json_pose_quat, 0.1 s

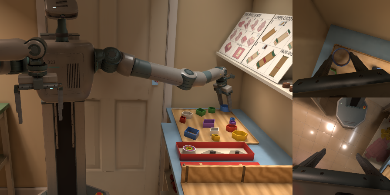R 509 -114 274, 0 0 -100, 0 100 0, 128. L -12 1047 52, -7 33 -94, 98 19 0, 71. Base. Camera 1619 -95 694, -90 32 -30, 32 95 4
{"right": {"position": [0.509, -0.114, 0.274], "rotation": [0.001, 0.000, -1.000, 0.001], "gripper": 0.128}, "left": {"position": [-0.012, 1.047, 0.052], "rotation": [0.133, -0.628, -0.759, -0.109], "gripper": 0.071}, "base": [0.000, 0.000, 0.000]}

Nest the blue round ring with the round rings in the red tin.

{"right": {"position": [0.510, -0.114, 0.274], "rotation": [0.001, 0.000, -1.000, 0.000]}, "left": {"position": [0.006, 1.026, 0.071], "rotation": [0.131, -0.646, -0.744, -0.111], "gripper": 0.065}}
